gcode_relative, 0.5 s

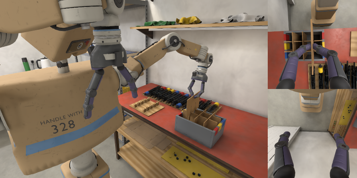R 282 34 1269, 0 0 -100, 0 100 0, 126, tips 0 -74 146, 0 74 147. L 208 659 1045, 3 -42 -91, -100 -1 -3, 0, tips 0 7 145, 0 -8 146. Base. Camera 577 -154 1447, -69 61 -39, 67 74 -4

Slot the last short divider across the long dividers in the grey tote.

T2 G91 G1 X-0.5 Y-4.6 Z-13.2 A0.0 B0.0 C0.0 S0.1
